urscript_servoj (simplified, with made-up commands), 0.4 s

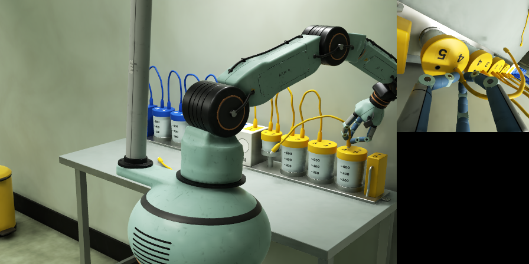R joints 13 61 51 34 76 -111, 652 -16 176, -1 54 -84, 8 84 54, 7, tips 0 -15 143, 9 4 146, -8 5 144. Torso joints 315. Base. Camera -970 -802 676, 72 64 -27, 67 -75 0
servoj([0.2255, 1.0589, 0.8918, 0.5922, 1.3191, -1.9361])
rq_move(242)
set_thumb([0.000, -0.015, 0.143])
set_index([0.009, 0.004, 0.146])
set_middle([-0.008, 0.005, 0.144])
set_torso([0.315])
set_base([0.000, 0.000, 0.0000])

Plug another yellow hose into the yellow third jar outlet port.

servoj([0.2228, 1.0905, 0.8740, 0.5938, 1.3089, -1.9402])
rq_move(178)
set_thumb([0.000, 0.015, 0.121])
set_index([-0.033, -0.019, 0.099])
set_middle([0.031, -0.018, 0.101])
